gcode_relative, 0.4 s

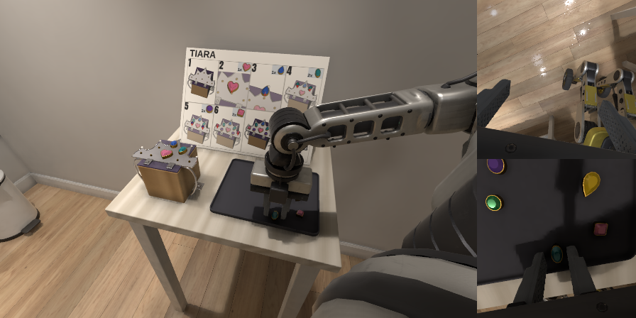R 296 -312 788, 0 0 -100, -80 -60 0, 27. L 259 362 1090, 0 0 -100, 0 -100 0, 110. Base. Head -39 39. Camera 107 -54 1189, 60 -49 -63, -63 -78 0

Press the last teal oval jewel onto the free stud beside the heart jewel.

T1 G91 G1 X0.6 Y-0.6 Z-5.7
